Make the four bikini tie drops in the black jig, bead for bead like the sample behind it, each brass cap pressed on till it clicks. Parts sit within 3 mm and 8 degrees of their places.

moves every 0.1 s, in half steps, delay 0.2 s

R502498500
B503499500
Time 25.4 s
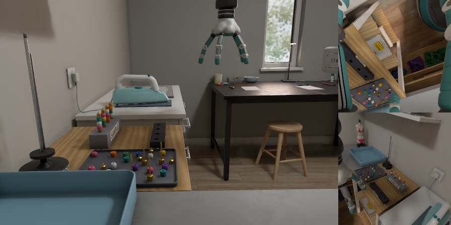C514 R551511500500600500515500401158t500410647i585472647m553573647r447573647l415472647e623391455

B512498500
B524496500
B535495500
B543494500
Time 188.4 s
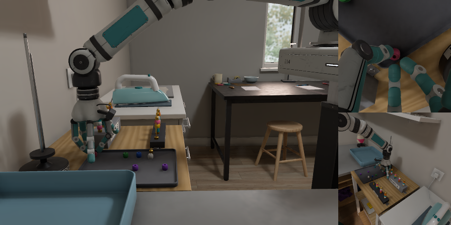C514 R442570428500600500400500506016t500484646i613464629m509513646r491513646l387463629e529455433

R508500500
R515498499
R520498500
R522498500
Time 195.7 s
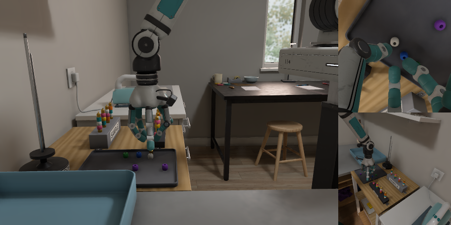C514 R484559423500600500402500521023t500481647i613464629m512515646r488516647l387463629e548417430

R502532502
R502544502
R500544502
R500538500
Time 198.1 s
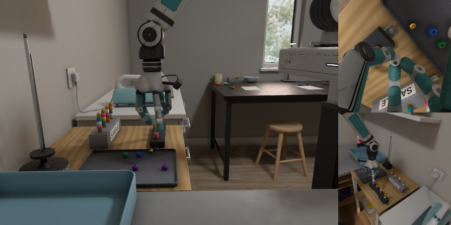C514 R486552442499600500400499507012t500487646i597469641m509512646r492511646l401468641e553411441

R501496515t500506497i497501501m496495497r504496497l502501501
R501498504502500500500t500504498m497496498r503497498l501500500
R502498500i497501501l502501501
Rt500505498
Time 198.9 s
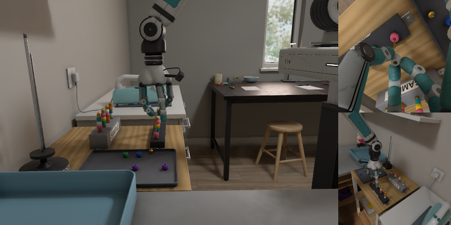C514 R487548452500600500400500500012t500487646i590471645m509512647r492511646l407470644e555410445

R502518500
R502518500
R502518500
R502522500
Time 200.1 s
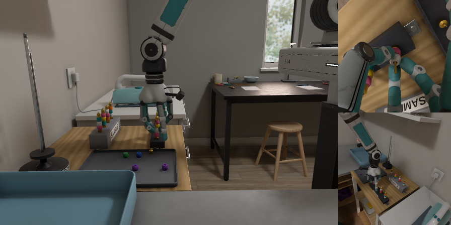C514 R487563453500600500400500500013t500486646i591471645m509512646r492512646l409470645e548418446

Rt500497500m502502500r498503500
Rt500497500m502503500
R500488500500498500500t500497500i510497494m502502500l490497494
R498474498t500498500i513496492m501501500r499502500l487496492
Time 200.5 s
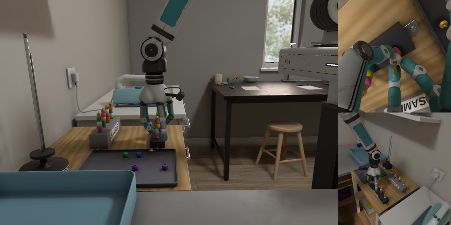C514 R487563453500600500400500500016t500484647i591471645m510514647r490513646l409470645e547418446

R491452482500492500500i513496492l483495489
R481434464500484500500i512496491r500500501l488496491
R463436440500476500500i510496492l491497493
R450452421500468500500
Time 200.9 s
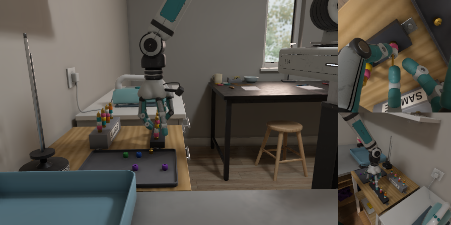C514 R487559452500600500400500499022t500481647i600468639m511516647r489515646l399467639e550415444

R444474410500462500500r500500499l497499497
R441490405500460500500i501500499r500500499
R439498403498460500500
R442500401498460500500i501500499
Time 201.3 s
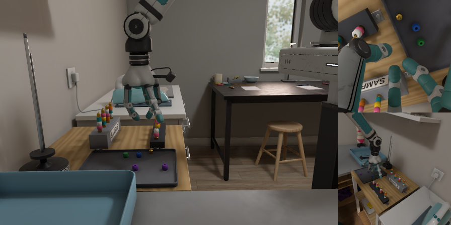C514 R476547435500600500403500474022t500481647i612463630m511516647r489515647l388464630e550414436

R441506403500458502500
R441516403500460502500
R446534412498464502500
R454550424498468502500
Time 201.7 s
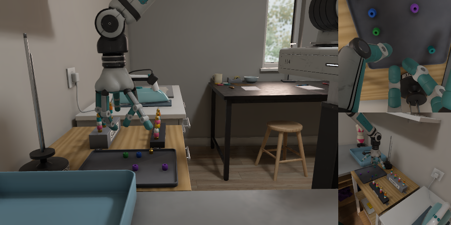C514 R463548413500600501416501446022t500481647i613463629m511516647r489515646l388463629e543424426

R466548446500476502500
R480534468500486500500
R492516486498494502500
R498504498498498502500
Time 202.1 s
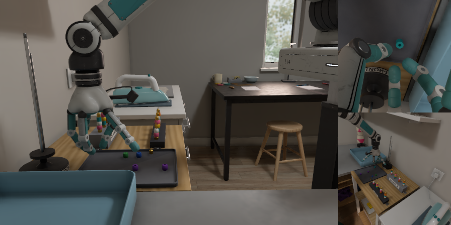C514 R452557396500600501431501428022t500481647i613463629m511516647r489515646l388463629e536440417

R501498504
hold
hold
hold
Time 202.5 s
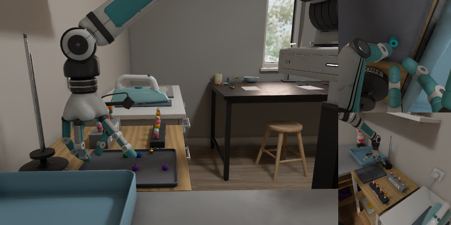C514 R451559394500600500433500425022t500481647i613463629m511516647r489515646l388463629e535443416

R502514502
R502530502
R502542502
R500544502
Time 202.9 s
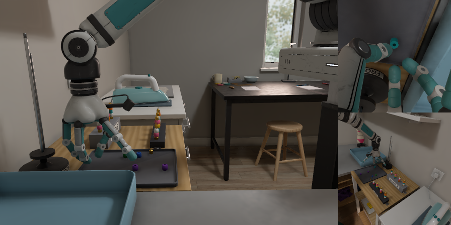C514 R451562394500600500433500426022t500481647i613463629m511516647r489515646l388463629e535444416

R502540502
R502528502t500502500m499499500r501499500
R502514502t500505500m497496500r503497500
R504508503t500505500
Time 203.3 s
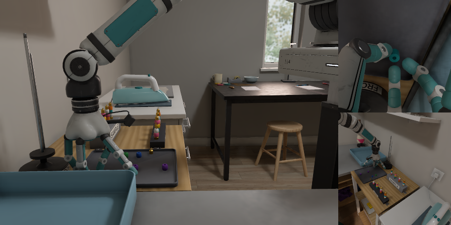C514 R451571394500600500433500426022t500481647i613463629m511516647r489515646l388463629e533451416

Rt500504500m497496500r503496500
Rt500503499i499500501m499498499r501498499
Rt500506497i496501503m497496497r503496497l504501503
Rt500509495i494502505m496494496r504494496l506502505
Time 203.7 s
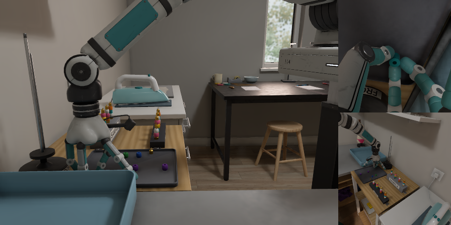C514 R451573394500600500433500426013t500486647i613463629m509512647r492512647l388463629e533452416

Ri494502505l506502505
Ri494502505l506502505
R502496502i494502505l506502505
R506488509500504500500i494502504l506502504
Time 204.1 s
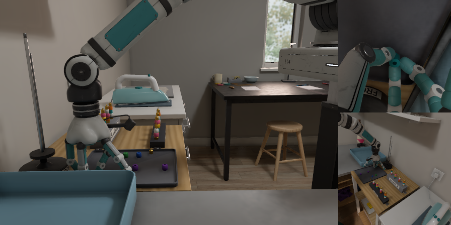C514 R451573394500600500433500426011t500487646i608465633m508511646r492511646l392465633e533452416

R514474521500508500500i494502504l506502504
R525448541500516500500i494502504l506502504
R536428558500524500500i493502504m496495497l507502504
R548416577500530500500i493502504l507502504
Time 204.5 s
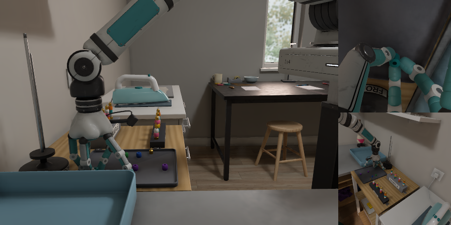C514 R453569397500600500430500429011t500487646i600468639m508511646r492511646l400468639e533449417

R556418588500534500500i494502503l507502504
R559434593500538500500i495502502l505502503
R559458593500538498500
R557478593500538498500
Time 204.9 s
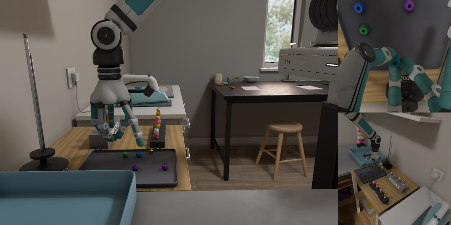C514 R463552414499600500415499447011t500487646i592470644m508511646r492511646l408470644e541428425

R557492593500538498500
R559498593500538498500
R558498591500538498500
R550498579500532500500
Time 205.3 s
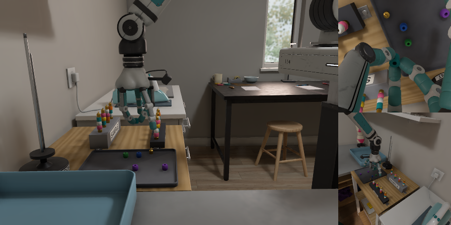C514 R476549434500600500404500473011t500487646i589471645m508511646r492511646l410471645e549416435

R542500565502526500500
R530498546502518500500
R517498528500512498500
R508498512
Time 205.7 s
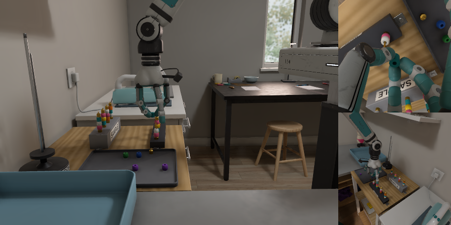C514 R485549449500600500400500494011t500487646i589471645m508511646r492511646l410471645e554411443

hold
hold
hold
R502508500
R502518500
